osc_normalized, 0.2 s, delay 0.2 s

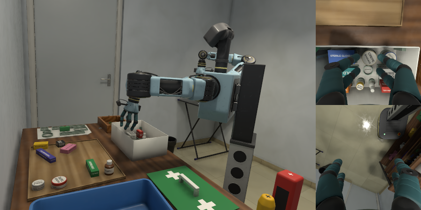R 264 -395 328, 0 0 -100, 0 100 0, 112, tips 19 -66 131, 19 66 131, -19 66 131, -19 -66 131. L 450 232 115, 11 18 -98, 86 -51 0, 38, tips 18 28 131, 19 -26 130, -19 -27 130, -19 27 131. Base. Camera -146 1064 439, 44 -88 -19, -88 -47 8

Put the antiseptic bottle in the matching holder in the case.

[-0.003, 0.005, 0.003, 0.000, 0.000, 0.000, -1.00, 0.000, 0.000, 0.000, 0.000, 0.000, 0.000, 0.000, 0.000, 0.000, 0.000, 0.000, 0.000, -0.145, 0.330, 0.033, -0.073, 0.033, 0.002, 0.33, 0.000, 0.000, 0.000, 0.000, -0.012, 0.003, 0.000, -0.005, 0.009, 0.000, 0.011, 0.006, 0.000, 0.000, 0.000]
